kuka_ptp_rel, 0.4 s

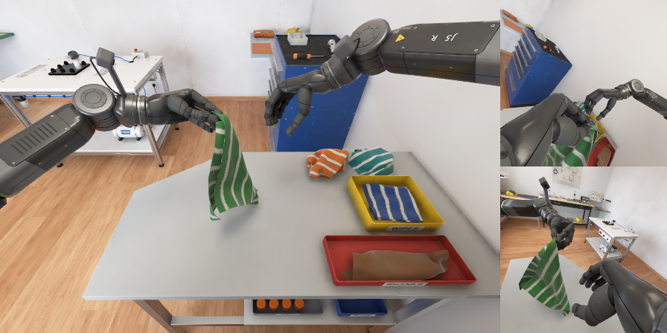R joints 125 29 -128 75 -15 50 150, 543 -68 297, -27 32 -91, 63 77 9, 39, tips 15 20 124, 21 73 126, 4 74 125, -13 74 122, -28 75 110. L joints 77 49 -64 90 139 -44 24, 515 75 335, -39 -90 -22, -92 39 1, 0, tips 14 -42 124, 24 -50 126, 5 -49 126, -13 -47 121, -27 -49 109. Torso joints 279. Base. Head 0 40. Camera 104 1 574, 73 0 -68, 0 -100 0

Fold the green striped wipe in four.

R: PTP_REL {A1 -3.02, A2 2.67, A3 0.98, A4 -2.26, A5 3.08, A6 4.09, A7 -0.15}
R: GRIP(44.4)
R: SET_index({index_x 0.4, index_y -1.9, index_z 0.1})
R: SET_ring({ring_x 0.9, ring_y 1.0, ring_z -0.9})
R: SET_little({little_x 0.1, little_y 1.8, little_z -1.2})
L: PTP_REL {A1 8.97, A2 -3.51, A3 -2.25, A4 -6.27, A5 -6.28, A6 -12.71, A7 -1.84}
